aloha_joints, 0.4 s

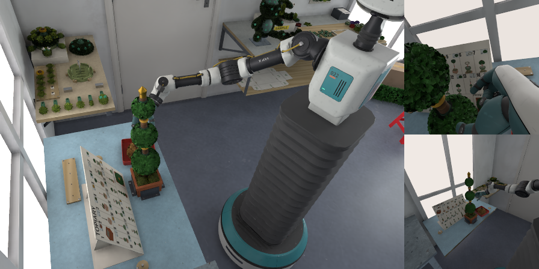R joints 26 44 50 93 -49 -3, 549 -506 286, 37 70 -61, 88 -48 -1, 35, tips 15 13 124, 15 81 126, 6 44 74, -10 40 66, -21 39 60. Torso joints 455. Base. Camera 1036 241 1197, -53 -46 -71, -73 68 11
[0.452, 0.772, 0.865, 1.630, -0.855, -0.059, 0.36, 0.015, 0.013, 0.124, 0.015, 0.081, 0.126, 0.006, 0.044, 0.074, -0.010, 0.040, 0.066, -0.021, 0.039, 0.060, 0.455, 0.000, 0.000, 0.000]

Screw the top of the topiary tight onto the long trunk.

[0.497, 0.739, 0.740, 1.767, -0.850, -0.189, 0.37, 0.015, 0.013, 0.124, 0.015, 0.081, 0.126, 0.006, 0.044, 0.075, -0.010, 0.040, 0.066, -0.021, 0.039, 0.060, 0.455, 0.000, 0.000, 0.000]
